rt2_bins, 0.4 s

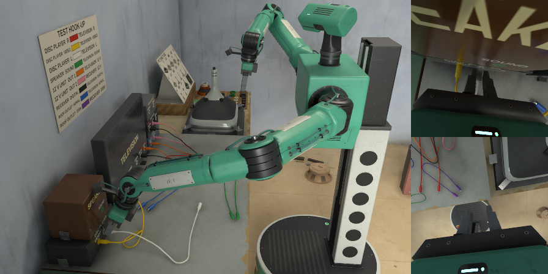R 374 -196 270, 14 0 -99, 0 -100 0, 30. L 773 535 42, 49 0 -87, 0 -100 0, 14. Base. Camera 356 1402 809, 11 -89 -44, -99 -11 -2

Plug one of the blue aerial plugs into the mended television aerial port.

0 128 128 128 128 128 128 186 127 128 129 128 128 128 205 128 128 128
